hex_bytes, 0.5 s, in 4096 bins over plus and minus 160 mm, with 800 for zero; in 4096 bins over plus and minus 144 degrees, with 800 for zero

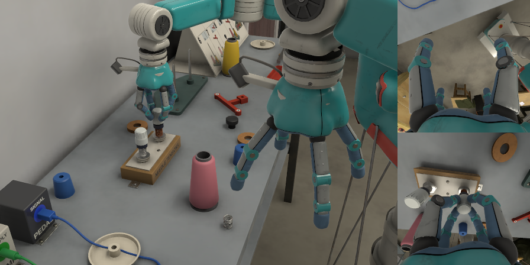R -102 491 885, 0 100 0, 85 0 53, 22, tips 0 -17 123, 18 0 123, 0 18 123, -17 0 123. L 113 315 413, 0 100 0, -13 0 99, 126, tips 0 73 123, 73 0 123, 0 -73 123, -73 0 123. Base. Camera 599, -1 52 85, 100 1 0

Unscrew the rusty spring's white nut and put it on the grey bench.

8037FC8097FF801B3EBC380079881287880081B80087481B78380081A800800800800800800000800800800800800800800800800800800800800800800
